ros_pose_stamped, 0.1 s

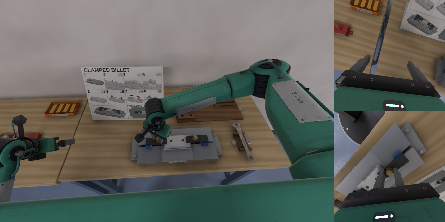R 427 15 952, 0 0 -100, 55 84 0, 26. L 410 430 1003, 51 3 -86, 6 -100 0, 110. Base. Head -4 52. Camera 129 -4 1542, 61 -4 -79, -7 -100 0
right_pose: {position: {x: 0.4272, y: 0.0152, z: 0.9523}, orientation: {x: 0.286, y: 0.958, z: 0.000, w: 0.002}}
right_gripper: {position: 0.0257}
left_pose: {position: {x: 0.4095, y: 0.4303, z: 1.0028}, orientation: {x: -0.964, y: -0.029, z: -0.266, w: 0.008}}
left_gripper: {position: 0.1100}
base: {forward: 0.0000, left: 0.0000, turn_left: 0.000}
head: {pan: -0.069, tilt: 0.907}

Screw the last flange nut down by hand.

right_pose: {position: {x: 0.4275, y: 0.0159, z: 0.9523}, orientation: {x: 0.050, y: 0.999, z: 0.001, w: 0.000}}
left_pose: {position: {x: 0.4098, y: 0.4306, z: 1.0029}, orientation: {x: -0.964, y: -0.029, z: -0.266, w: 0.008}}
base: {forward: 0.0001, left: 0.0001, turn_left: 0.000}
head: {pan: -0.066, tilt: 0.907}
